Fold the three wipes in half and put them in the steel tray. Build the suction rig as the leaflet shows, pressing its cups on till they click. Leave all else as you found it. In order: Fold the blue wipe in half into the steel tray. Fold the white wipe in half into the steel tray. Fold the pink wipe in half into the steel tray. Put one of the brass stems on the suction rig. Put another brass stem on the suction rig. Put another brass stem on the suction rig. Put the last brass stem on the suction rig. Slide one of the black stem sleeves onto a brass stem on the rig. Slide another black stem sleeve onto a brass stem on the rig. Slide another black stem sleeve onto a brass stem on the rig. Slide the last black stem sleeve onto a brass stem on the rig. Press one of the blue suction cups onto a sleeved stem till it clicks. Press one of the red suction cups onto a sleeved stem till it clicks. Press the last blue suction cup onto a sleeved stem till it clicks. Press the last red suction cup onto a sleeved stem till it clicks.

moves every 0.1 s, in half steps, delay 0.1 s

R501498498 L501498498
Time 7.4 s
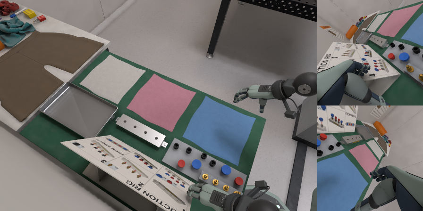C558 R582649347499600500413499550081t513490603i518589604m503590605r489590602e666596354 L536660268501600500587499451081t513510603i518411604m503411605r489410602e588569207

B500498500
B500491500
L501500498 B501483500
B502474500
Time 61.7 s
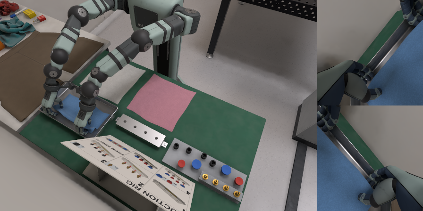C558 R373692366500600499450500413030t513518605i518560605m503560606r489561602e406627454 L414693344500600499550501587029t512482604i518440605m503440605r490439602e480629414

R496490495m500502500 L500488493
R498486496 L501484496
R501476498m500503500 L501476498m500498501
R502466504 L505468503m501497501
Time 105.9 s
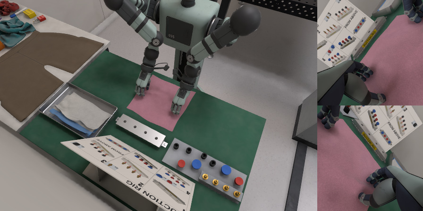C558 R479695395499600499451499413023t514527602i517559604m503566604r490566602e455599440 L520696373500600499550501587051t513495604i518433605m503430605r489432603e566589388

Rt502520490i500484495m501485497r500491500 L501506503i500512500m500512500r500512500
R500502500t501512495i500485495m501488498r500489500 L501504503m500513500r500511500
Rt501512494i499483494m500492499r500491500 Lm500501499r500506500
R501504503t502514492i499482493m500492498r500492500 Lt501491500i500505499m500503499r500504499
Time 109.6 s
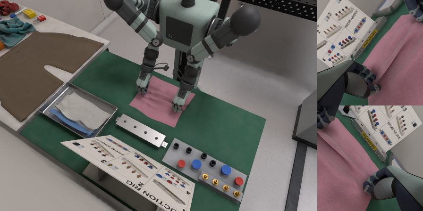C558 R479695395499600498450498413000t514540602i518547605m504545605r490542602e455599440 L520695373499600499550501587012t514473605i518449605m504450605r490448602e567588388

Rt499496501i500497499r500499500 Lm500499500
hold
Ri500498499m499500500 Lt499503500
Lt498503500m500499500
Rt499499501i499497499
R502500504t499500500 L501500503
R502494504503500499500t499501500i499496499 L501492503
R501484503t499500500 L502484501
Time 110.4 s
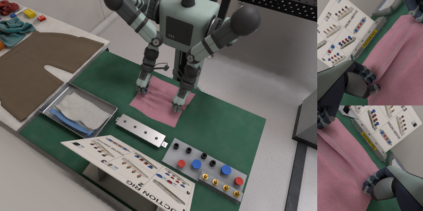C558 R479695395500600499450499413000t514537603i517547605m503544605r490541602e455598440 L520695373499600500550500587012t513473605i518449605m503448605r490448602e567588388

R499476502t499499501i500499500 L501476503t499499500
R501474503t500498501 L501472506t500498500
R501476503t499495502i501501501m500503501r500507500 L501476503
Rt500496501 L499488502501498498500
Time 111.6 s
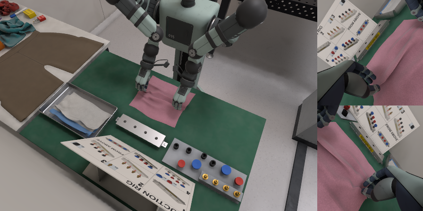C558 R479689395499600501450500413003t513532604i518547606m503547606r490548602e455595443 L520690373500600500549500587012t512473605i518449605m503448605r490448602e570585391

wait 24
Rt500499500i500501500m500501500r500501500 Lt500501499i500498500m500499500r500499500
R501500503t500495500i500505500m500505500r500504500 L501500503t500505499i500495500m500495500r500495500
R502504504t500492500i500508500m500508500r500508500 L501502503t500508500i500492500m500492500r500492500
Rt500489500i500511500m500510500r500509500 L501504506t501511500i500489500m500489500r500489500
R503504502t500488500i500512500m500511500r500510500 L501506506t501512500i500488500m500489500r500489500
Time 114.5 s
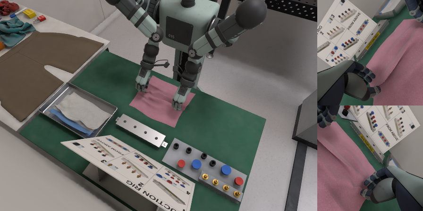C558 R479690395499600501450500413013t513527604i518552606m503553606r490553602e455595443 L520690373500600500549500587023t512478604i518443605m503443605r490442602e570585391

R503504502498500499500t500488500i500512500m500512500r500511500 L499504504t500512500i500488500m500488500r500488500
R502504504t500488500i500512500m501512500r500511500 L501504503
R502504504t500490500i500509500m501510500r500511500 L501504503t500505500
R502506504499500502500r500507500 L501504506
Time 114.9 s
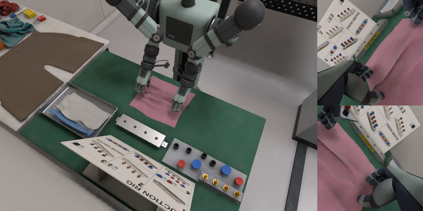C558 R480691396500600500450500413041t512513605i518567606m503567606r490566602e456595442 L521692374500600500549500587048t512491604i518430605m503430605r490430602e569585391

R502506504 L501504506
R502504504 L501504503497500501500
R502502501498500499500 L501504503
R502502501
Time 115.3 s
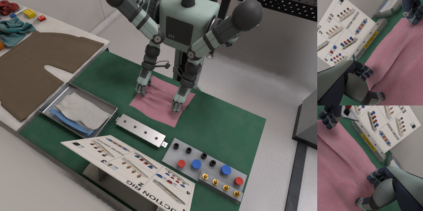C558 R480692396499600499450499413050t512508605i518570606m504571606r490571602e457596441 L521693374500600499549501587050t513492604i518430605m503429605r490429602e567586390

hold
L501500503
hold
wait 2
R501502503 L499500502
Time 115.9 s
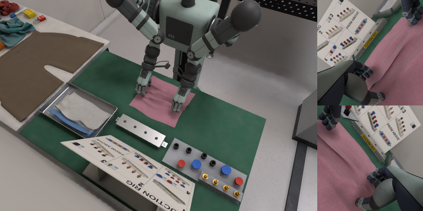C558 R481692396500600499450499413050t512508605i518570606m504571606r490571602e457596441 L521693374500600499549501587050t513492604i518430605m503429605r490429602e567586390

R501506503 L499506502
R501510503 L501510503
R499510502 L501510503
R501508503 L501508503
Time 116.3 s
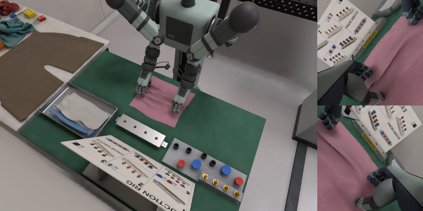C558 R481694396500600499450499413050t512508605i518570606m504571606r490571602e457597440 L521695374500600499549501587050t513492604i518430605m503429605r490429602e566587389

R501506503 L499504502
R501504503 L499504502
hold
Rm499500500
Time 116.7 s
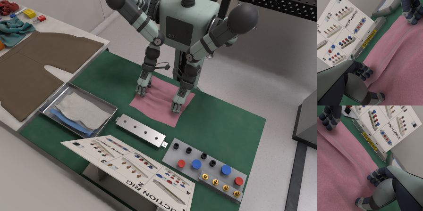C558 R480695396499600498450498413050t512508604i518570606m504571605r490571602e457598439 L520696374500600499549501587050t512492604i518430605m503429605r490429602e565588389

R501506503 L502502501
R501504503
Ri500501500 L502504501
hold
Rm500499500
Lt501499501
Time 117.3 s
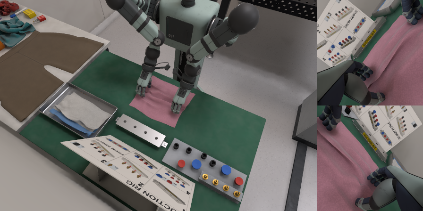C558 R481695396499600498450498413050t512508604i518570606m503571605r490571602e457598439 L521696374500600499549501587050t512492604i518430605m503429605r490429602e565588389

Rt501499500
Ri500501499
hold
L501504503
hold
Rt500504500i500495500m500497500r500497500 Lt500498500i500504500m500503500r500504500
Rt501508500m500498500r500494500 Lt500497499m500505500r500505500
R501504503t502524496i500486499m500493499 L502502501
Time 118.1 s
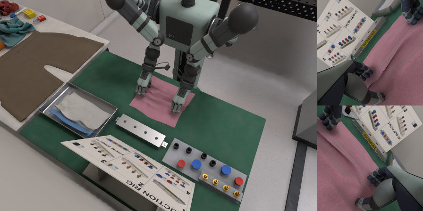C558 R480695396499600499450498413050t512508604i518570605m503571605r490571602e457598439 L520695374500600500549500587050t512492605i518430605m503430605r490429602e565588389

Rt504539489i499480497m500488498r500495500 L502502501t501496500
Rt504540486i499479495m500486497r500496500 Lt501492500i499505500m500502500r500503500
Rt502522491i500486496m500488498r500494500 Lt502477497i499513498m500506499r500505500
Rt500501501i500495499m500492500r500491500 L501504503t503465491i499519496m500509498r500505500
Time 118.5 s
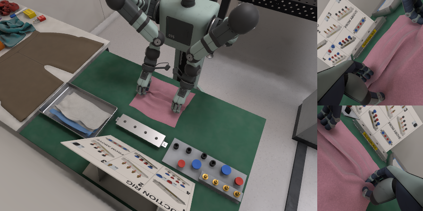C558 R480695396500600499450499413005t515539597i517551602m503562603r490564602e457598439 L521696374500600500549500587045t512492604i518434605m503434605r490434602e565588389

R501502503t499493505i500498501m500497501r500491500 L500502500t502471493i500514497r500505500
Rt498490506r500492500 Lt501487497i500507499m500507499r500507500
R501504503t499491504i500499501m500499501r500494500 L501500503t499503502i500501501m500505500r500509500
Rt499493503i500501501r500495500 L501502503t499507503i500500501m500503501r500508500
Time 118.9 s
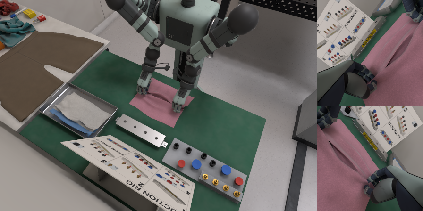C558 R480695396499600499450499413004t514537600i517550603m503555603r490555602e457598439 L521696374500600499549501587005t514464599i517450603m503443603r490440602e565588388

Rt499488503i501507502m500502502r500504500 L499502502500502500500t499507503i500499501m500502501r500507500
Rt499486503i501512502m500507502r500509500 Lt499506502r500505500
R499500502500500500500t499482502i501518502m500512502 L499500502500500500500m500501501
Rt499477501i500521501m500516501r500510500
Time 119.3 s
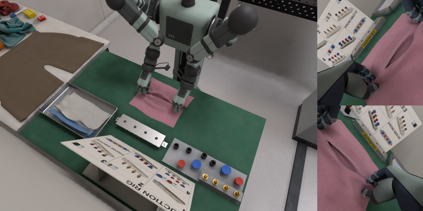C558 R480695396499600498450498413012t513529603i518552604m503555604r490555602e457598439 L521696374499600499550501587010t513470602i517450604m503446604r490449602e565588388

Rt500479500i500518500m500514501r500508500 L501500503
Rt500483499i500514499m500511500 Li500500501r500501500
Rt500488499 Lt500501501
Ri500500499m500505500 Lt500502501
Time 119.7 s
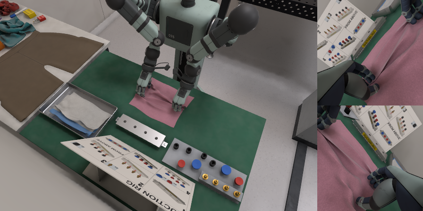C558 R480695395499600498450498413050t513508604i518573605m503568605r490566602e457598439 L521696374500600499550501587011t513472603i517449604m503447605r490451602e565588388

Rt500498500i500493500 Lt500502501r500501500
Rt500501501i500491501m500502501 Lm500501500
Rt500503501i500493501 Lt500503501i500498500m500500501r500499500
Rt500505501m500501501 Lt500506501i501494500m500496500r500493501
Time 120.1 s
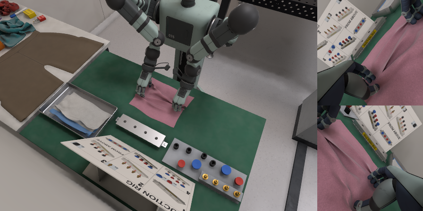C558 R480695396499600498450498413054t513503604i518570605m504570605r490567602e457598439 L521696374499600499550501587011t513472603i517450605m503447605r490452602e565588388

R502504501t500506501i500497500m500501501 Lt500510501i501490500m500493500r500488500
Rt500508500i500497500m500500501 Lt500510501i500490501m500492500r500489500
Rt500509500m500499501 Lt500511501m500494500r500491500
R499504502t500510500i500498500 Lt500511501
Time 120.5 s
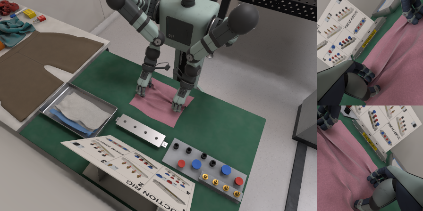C558 R480695396499600498450498413051t512505605i518567605m503570605r490567602e457598439 L521696374499600499550501587022t513476603i518441605m503441605r490442602e565588388

Rt500509500m500498501 Lt500511501r500498500
Rt500509500i499500500m500497501 Lt500510501
Ri500501500m500497500 L501504503t499509501
R501502503t501507499m500497500 Lt499509501i501499500
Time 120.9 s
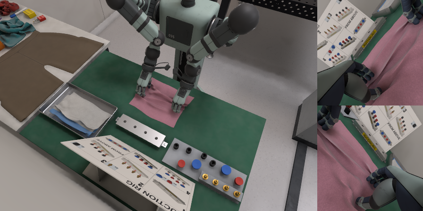C558 R480695395499600498450498413043t512511605i518565605m503569606r490567602e457598439 L520696374499600499550501587030t513481604i517439605m503438605r490438602e565588388

R501504503m500496500
hold
Rt500501500m500496500 Lt500508501
Rt500498500
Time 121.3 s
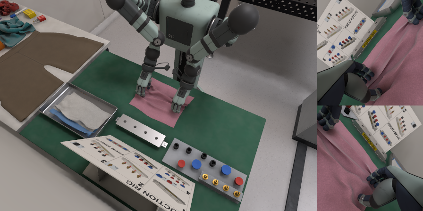C558 R480695395499600498450498413037t513518604i518566605m503568606r490567602e457598439 L520695374499600499550501587032t513483604i518438605m503438605r490438602e565588388

Rt500496501 L504504505t500509501i499500500
Rt500495500m500496499
Rt500495500
Rt500495500m500496499
Rt500494501 L503502507
Rt500494501
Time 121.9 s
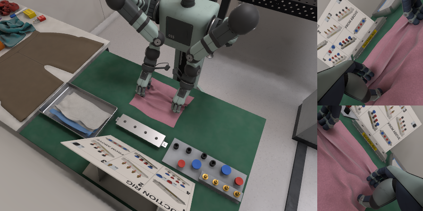C558 R480695395499600498450498413037t513515604i518566605m503564605r490567602e457598439 L520695374499600499550501587032t513483604i517438605m503438605r490438602e565588389

Rt500493501m500501500 L502504504
R501504503m500502501
Rt499492501 Lt500506501
Rm500502500 Lt499505501
Rt499492500
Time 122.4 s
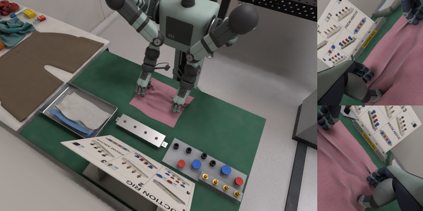C558 R480695395499600498450498413039t513514605i518566605m503565605r490567602e457598439 L520695374499600499550501587034t513485605i517438605m503438605r490438602e565588389

Lt499504501
Rt500491500 L502504504
Lt500504500
Lt500504500
L504502505t500503500
Rt499491500 Lt500503500
R503504507 L502504504
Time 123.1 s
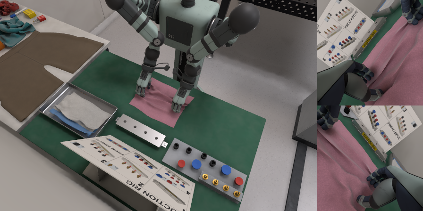C558 R480695395499600498450498413040t513514604i518566605m503566605r490567602e457598439 L520695374500600499550501587034t513485605i517438605m503438605r490438602e565588389

Rt499490500 Lt499502499
hold
hold
Rt500493500 Lt499502500
Lt499500500i500502500r500501500
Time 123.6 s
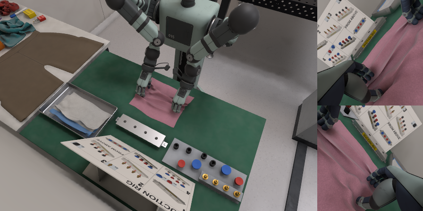C558 R480695395499600498450498413043t512511604i518566605m503566605r490567602e457598439 L520695374500600499550501587034t513484604i517438605m503438605r490438602e565588389

Rt500494500 Lt500494499i500504499m500501500r500505500
Lt501489499i500507499m500502500
Rt500495500 Lt501488498m500503499r500505500
Rt500496501 L500504500m500503500
R501506503 Lt500495499r500503500
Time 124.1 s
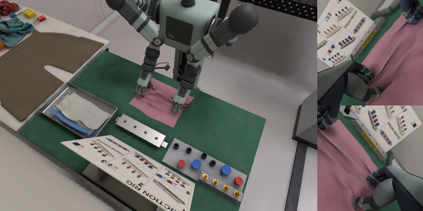C558 R480695395499600498450498413044t512510604i518566605m503566605r490567602e457598439 L521696374500600499550501587022t513477603i517445604m503440604r490443602e565588389

Rt500497501 Lt500498500r500503500
Lt500501501r500503500
R502504504 Lt500502501i500499500
Rt501498500 Li500499501
Lt500503501r500501500
Rt501498499
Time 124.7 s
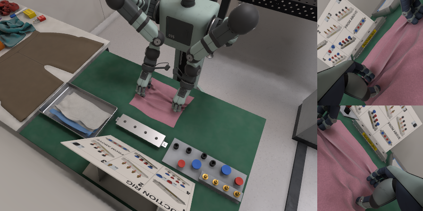C558 R480695395500600499450499413043t512511605i518566605m503566605r490567602e457598439 L521696374500600499550501587019t513476603i517445605m503442605r490447602e565588388

R501504503 L501502503m500501500r500501500
Rt501499499 Lr500501500
hold
Rt501500500 Lr500501500
R501504503
Rt501501501m500500501
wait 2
Rt501501500
Rt502502500 Lr500499500
